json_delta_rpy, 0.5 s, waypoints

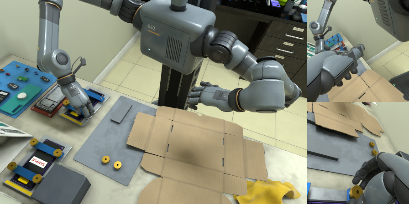R 502 -119 872, -2 0 -100, 31 95 -1, 28, tips 16 25 123, 26 69 124, 6 69 124, -13 42 59. L 296 288 1003, -20 -11 -97, -12 99 -9, 0, tips 67 -95 79, 27 -81 105, 6 -85 111, -16 -79 106. Camera 755 349 1516, -55 -33 -77, -57 82 5

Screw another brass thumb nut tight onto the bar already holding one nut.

{"right": {"position": {"x": 1.6, "y": -3.4, "z": 0.6}, "rotation": {"roll": 0.9, "pitch": -0.7, "yaw": 65.4}, "grip": 0.30, "thumb": {"thumb_x": 1.0, "thumb_y": -1.0, "thumb_z": 0.0}, "index": {"index_x": 0.0, "index_y": 1.0, "index_z": 0.0}, "middle": {"middle_x": 0.0, "middle_y": -0.2, "middle_z": 0.0}, "ring": {"ring_x": 0.1, "ring_y": -1.2, "ring_z": 6.5}}, "left": {"position": {"x": 0.8, "y": -0.4, "z": -0.1}, "rotation": {"roll": 0.0, "pitch": 0.1, "yaw": 0.0}, "thumb": {"thumb_x": -0.5, "thumb_y": -0.3, "thumb_z": -0.1}, "index": {"index_x": 0.4, "index_y": 0.5, "index_z": 0.4}, "middle": {"middle_x": 0.0, "middle_y": -0.1, "middle_z": 0.0}, "ring": {"ring_x": 0.0, "ring_y": -0.1, "ring_z": -0.7}}}
